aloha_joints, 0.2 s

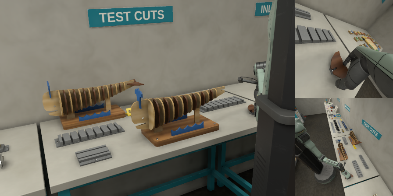R joints 18 13 93 -9 -71 15, 638 -192 825, 0 0 -100, 84 -54 0, 41, tips 20 14 149, 20 96 150, 8 52 89, -13 48 80. Torso joints 669. Base. Camera -574 341 1307, 95 2 -31, 1 -100 -5
[0.310, 0.227, 1.628, -0.163, -1.231, 0.262, 0.36, 0.020, 0.014, 0.149, 0.020, 0.096, 0.150, 0.008, 0.052, 0.089, -0.013, 0.048, 0.080, 0.669, 0.000, 0.000, 0.000]

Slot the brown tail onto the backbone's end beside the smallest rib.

[0.310, 0.227, 1.624, -0.164, -1.225, 0.262, 0.32, 0.020, 0.019, 0.149, 0.019, 0.097, 0.150, 0.008, 0.053, 0.088, -0.013, 0.048, 0.080, 0.669, 0.000, 0.000, 0.000]
